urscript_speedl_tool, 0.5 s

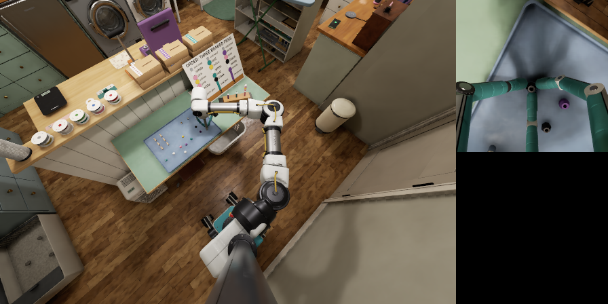R -146 934 544, 0 100 0, -74 0 -68, 12, tips 0 -14 199, 11 6 198, -10 6 198. Base. Camera 952, 0 93 36, 100 0 0

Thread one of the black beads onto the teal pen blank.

speedl(in_tool([-0.008, -0.097, -0.122, 0.00, 0.00, 0.00]), a=5)
rq_move(255)
set_thumb([0.000, 0.000, 0.000])
set_index([0.000, 0.000, 0.000])
set_middle([0.000, 0.000, 0.000])
set_base([0.000, 0.000, 0.000])
